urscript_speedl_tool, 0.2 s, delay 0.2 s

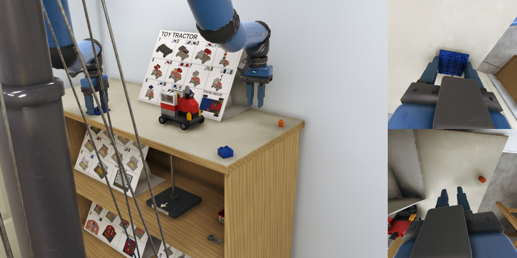R 192 387 1223, 0 100 0, 90 0 -45, 24. L -371 446 1380, 0 100 0, -50 0 -86, 63. Base. Camera 458, -1 36 93, 100 3 0

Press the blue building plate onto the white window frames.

speedl(in_tool([0.000, 0.000, 0.000, 0.00, 0.00, 0.00]), a=5) # right
rq_move(189) # right
speedl(in_tool([0.002, 0.001, -0.082, 0.00, 0.00, 0.00]), a=5) # left
rq_move(112) # left
set_base([0.000, 0.000, 0.00])
